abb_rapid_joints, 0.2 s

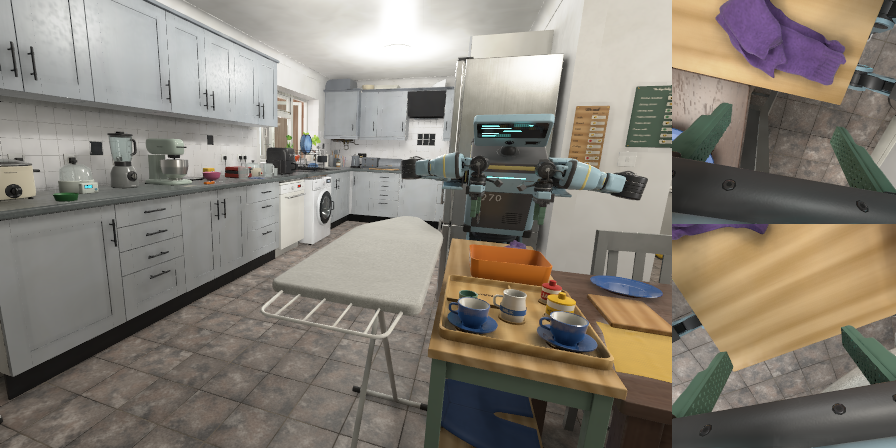R joints 123 37 -84 116 96 -96 -1, 437 -129 959, 1 1 -100, 99 -16 1, 110. L joints 116 36 -78 126 93 -100 -1, 389 122 943, 1 0 -100, -100 0 -1, 100. Torso joints 377. Base. Camera 2060 -177 1207, -92 -34 -20, -35 94 3
T_ROB_R: MoveAbsJ [122.9,36.5,-83.5,116.1,96.2,-96.0,-0.7], vmax, fine, tool0;
T_ROB_R: g_MoveTo 110.0;
T_ROB_L: MoveAbsJ [115.5,36.0,-77.6,125.7,93.1,-100.0,-0.6], vmax, fine, tool0;
T_ROB_L: g_MoveTo 100.0;
Set_torso [377.0];
Set_base [0.0,0.0,0.0];

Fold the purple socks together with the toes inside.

T_ROB_R: MoveAbsJ [122.9,36.5,-83.6,116.1,96.1,-96.0,-0.6], vmax, fine, tool0;
T_ROB_L: MoveAbsJ [115.1,35.4,-78.1,126.8,91.8,-99.7,1.0], vmax, fine, tool0;
Set_base [-0.1,-0.2,0.0];
